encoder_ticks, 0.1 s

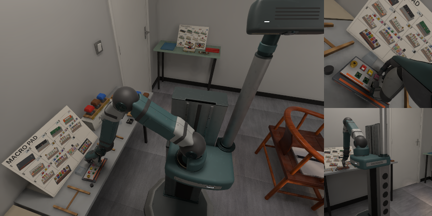R joints 89 47 113 -17 6, 86 -539 772, 6 1 -100, -7 -100 -2, 10, tips 18 30 106, 17 67 109, 6 43 74. Torso joints 617. Base. Camera 520 -32 1691, -74 -16 -65, -22 97 1
3063,2587,3337,1856,2113,10,18,30,106,17,67,109,6,43,74,617,0,0,2048

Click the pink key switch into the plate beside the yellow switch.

3064,2550,3350,1886,2113,3,18,36,104,19,60,105,7,43,72,617,0,0,2048
